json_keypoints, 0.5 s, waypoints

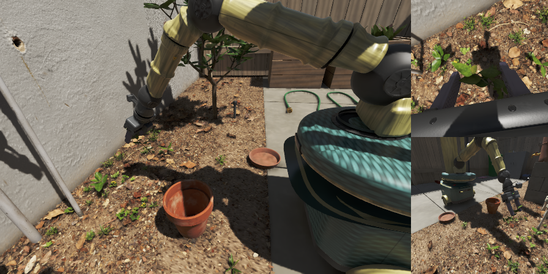R 771 -105 222, 58 -15 -80, -24 -97 1, 64. Camera 314 455 586, 24 -83 -51, -97 -24 -6
{"arm": {"points": [701.3, -87.4, 318.1, 780.6, -64.2, 221.4, 760.4, -146.2, 222.0]}}

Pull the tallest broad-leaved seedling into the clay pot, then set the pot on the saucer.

{"arm": {"points": [591.1, -33.3, 369.6, 659.2, 18.8, 276.1, 666.3, -63.2, 271.9]}}
